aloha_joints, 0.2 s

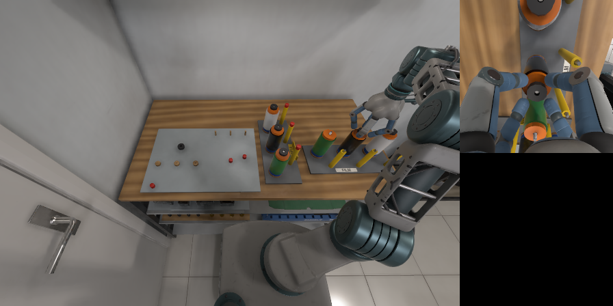R joints 70 -46 24 80 0 76 -164, 503 -332 167, 0 0 -100, -76 65 0, 42, tips 0 -30 157, 31 0 157, 0 31 157, -30 0 157. Torso joints 545. Base. Head 2 55. Camera 12 165 687, 57 2 -82, 3 -100 0
[1.227, -0.800, 0.418, 1.394, -0.004, 1.333, -2.863, 0.26, 0.000, -0.030, 0.157, 0.031, 0.000, 0.157, 0.000, 0.031, 0.157, -0.030, 0.000, 0.157, 0.545, 0.000, 0.000, 0.000, 0.033, 0.960]

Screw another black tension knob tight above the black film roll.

[1.227, -0.799, 0.416, 1.397, -0.004, 1.331, -2.851, 0.21, 0.000, -0.026, 0.157, 0.026, 0.000, 0.157, 0.000, 0.026, 0.157, -0.026, 0.000, 0.157, 0.545, 0.000, 0.000, 0.000, 0.033, 0.960]
